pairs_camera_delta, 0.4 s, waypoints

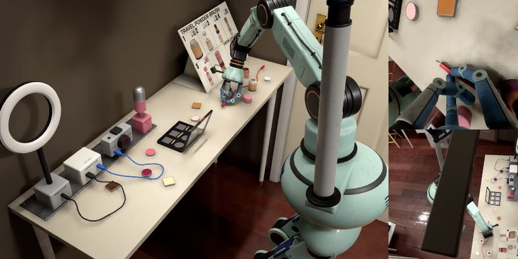R 137 -120 1727, -26 95 20, 47 -6 88, 13, tips 0 28 101, 7 -2 142, -7 -2 142. Base. Camera 1084, 0 -80 -60

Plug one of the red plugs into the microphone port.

position x=-4 y=-14 z=-16 rotation rx=+0.0 ry=+1.0 rz=+1.7 grip=+3 thumb thumb_x=+0 thumb_y=+0 thumb_z=+0 index index_x=-15 index_y=-2 index_z=-9 middle middle_x=+16 middle_y=-2 middle_z=-10 | base forward=+0 left=+0 turn_left=+0.0
